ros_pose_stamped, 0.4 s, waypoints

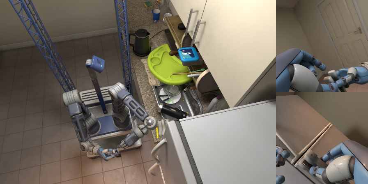R 586 62 1070, -2 97 25, 100 1 3, 0, tips 16 32 104, 14 47 105, 5 38 53, -8 36 47. L 563 104 1125, -2 -69 -73, -65 56 -52, 20, tips 13 -17 104, 13 -62 105, 5 -36 62, -9 -33 56. Camera 938 139 2238, -53 11 -84, 22 98 -1
right_pose: {position: {x: 0.5861, y: 0.0619, z: 1.0701}, orientation: {x: -0.422, y: -0.444, z: -0.564, w: 0.554}}
right_gripper: {position: 0.0000}
right_thumb: {thumb_x: 0.0156, thumb_y: 0.0324, thumb_z: 0.1040}
right_index: {index_x: 0.0138, index_y: 0.0475, index_z: 0.1048}
right_middle: {middle_x: 0.0054, middle_y: 0.0376, middle_z: 0.0527}
right_ring: {ring_x: -0.0084, ring_y: 0.0358, ring_z: 0.0467}
left_pose: {position: {x: 0.5633, y: 0.1042, z: 1.1254}, orientation: {x: 0.317, y: -0.873, z: 0.345, w: 0.134}}
left_gripper: {position: 0.0196}
left_thumb: {thumb_x: 0.0126, thumb_y: -0.0168, thumb_z: 0.1042}
left_index: {index_x: 0.0127, index_y: -0.0618, index_z: 0.1053}
left_middle: {middle_x: 0.0051, middle_y: -0.0363, middle_z: 0.0623}
left_ring: {ring_x: -0.0088, ring_y: -0.0333, ring_z: 0.0559}

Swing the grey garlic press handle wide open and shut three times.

right_pose: {position: {x: 0.5855, y: 0.0622, z: 1.0707}, orientation: {x: -0.412, y: -0.430, z: -0.572, w: 0.564}}
right_thumb: {thumb_x: 0.0187, thumb_y: 0.0589, thumb_z: 0.0905}
right_index: {index_x: 0.0185, index_y: 0.0233, index_z: 0.0915}
right_middle: {middle_x: 0.0054, middle_y: 0.0376, middle_z: 0.0525}
right_ring: {ring_x: -0.0083, ring_y: 0.0355, ring_z: 0.0474}
left_pose: {position: {x: 0.5602, y: 0.0980, z: 1.1352}, orientation: {x: 0.262, y: -0.926, z: 0.269, w: 0.036}}
left_gripper: {position: 0.0198}
left_thumb: {thumb_x: 0.0132, thumb_y: -0.0170, thumb_z: 0.1042}
left_index: {index_x: 0.0126, index_y: -0.0614, index_z: 0.1053}
left_middle: {middle_x: 0.0051, middle_y: -0.0358, middle_z: 0.0630}
left_ring: {ring_x: -0.0088, ring_y: -0.0334, ring_z: 0.0559}
